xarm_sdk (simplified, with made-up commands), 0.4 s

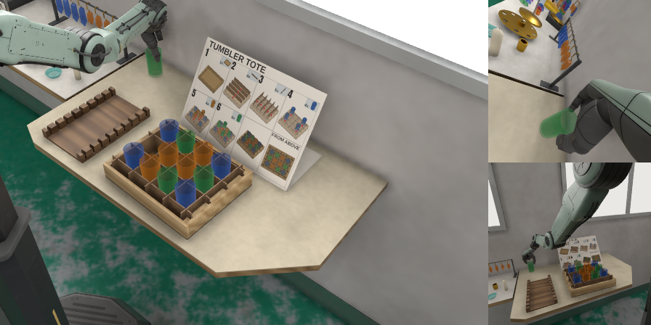R 824 -122 96, 9 -15 -99, 85 53 0, 36, tips 20 18 148, 19 95 150, 8 53 90, -14 48 80. Base. Camera -680 -615 1160, 69 8 -72, 14 -99 3
arm.set_servo_cartesian([823.8, -121.5, 95.7, -179.9, 9.8, 121.7])
arm.set_gripper_position(268)
arm.move_thumb(19.9, 18.2, 148.4)
arm.move_index(19.4, 94.7, 150.1)
arm.move_middle(8.1, 52.6, 89.6)
arm.move_ring(-13.8, 48.3, 79.8)
base.move(0.0, 0.0, 0.0)

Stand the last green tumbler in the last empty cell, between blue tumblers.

arm.set_servo_cartesian([823.0, -121.7, 95.7, -180.1, 9.9, 121.6])
arm.set_gripper_position(231)
arm.move_thumb(19.8, 19.4, 148.5)
arm.move_index(19.4, 89.7, 150.2)
arm.move_middle(7.4, 52.3, 89.3)
arm.move_ring(-13.8, 48.3, 79.9)
base.move(0.1, 0.0, 0.0)
